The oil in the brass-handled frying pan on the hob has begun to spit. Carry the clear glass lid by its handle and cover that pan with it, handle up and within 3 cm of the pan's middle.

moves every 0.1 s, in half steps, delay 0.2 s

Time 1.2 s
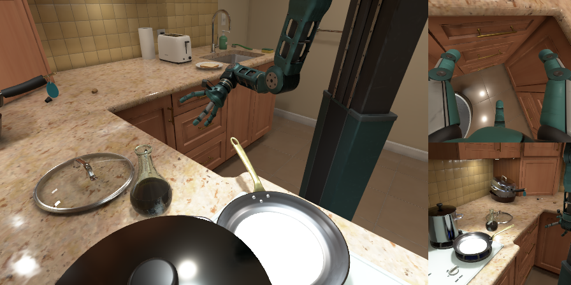C531 R482601474427567486490510599148t500416653i573542653m427542653e556554444

hold
R495498495502498502500t500506500i495497500m505497500
R487494486505494505500t500512500i490494500m510494500
R479488474508490509500t500511500i490494500m510494500
R471484465510486510500t500509500i491495500m509495500
R465480454514478512500t500506500i491495500m509495500
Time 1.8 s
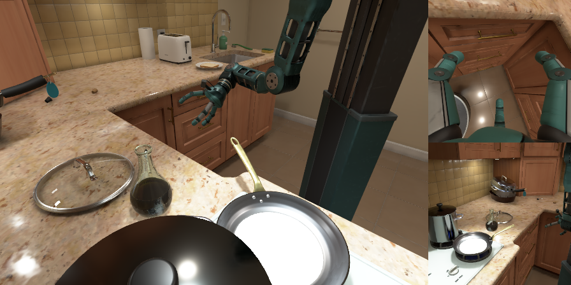C531 R480600472426565485487507599134t500425653i565538653m435538653e556554443

R457476445517472513500t500505500i491495500m509495500
R450472438519468515500t500505500i491495500m509495500
R447470435521466514500t500507500i491495500m509495500
R447468433525462514500t500508500i491495500m510495500
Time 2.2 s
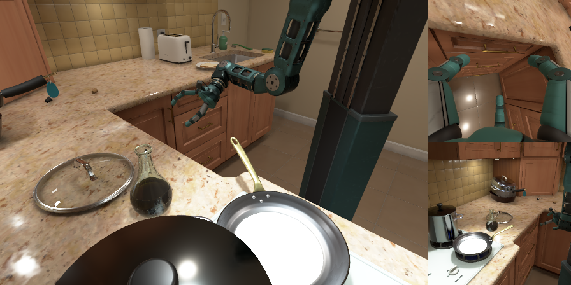C531 R472595461423561479470495595112t500433653i555532653m445532653e555555441

R448470430527462513500t500508500i490494500m510494500
R448470428527462515500t500508500i490494500m510494500
R450470428529462515500t500508500i490494500m510494500
R452470428532464516500t500508500i490494500m510494500
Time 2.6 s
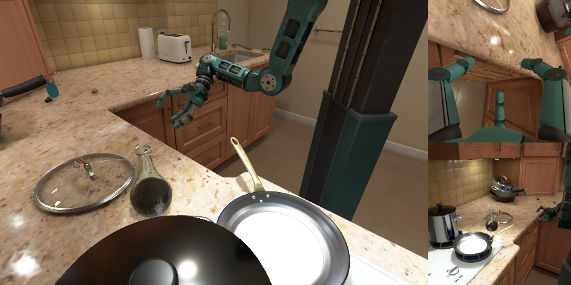C531 R460589446424558469447473580090t500442653i544525653m456525653e550554441

R451472426534464516500t500508500i489494500m511494500
R451474424536466520500t500511500i489494500m511494500
R453478423539468521500t500512500i489493500m511493500
R456480427541468523500t500513500i495497500m505497500
